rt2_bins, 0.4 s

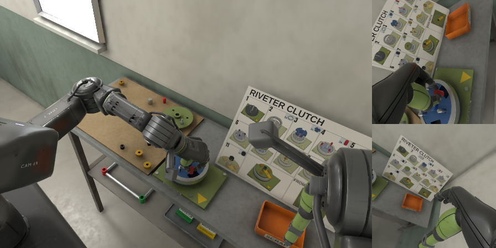R 358 -339 382, 0 0 -100, 100 0 0, 96, tips 15 -12 123, 21 106 124, 4 106 125, -13 107 122, -28 104 102. L 454 -49 104, 11 15 -98, -79 62 1, 2, tips 16 -34 124, 16 -57 126, 7 -45 63, -10 -43 55, -22 -42 51. Base. Camera 79 -305 736, 56 44 -70, 67 -74 7

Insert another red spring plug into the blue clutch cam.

0 128 128 128 128 128 128 0 128 128 128 128 128 128 128 128 128 128 128 128 128 128 128 128 128 124 128 129 129 255 128 128 128 128 128 128 128 128 128 128 128 128 128 128 128 128 128 128
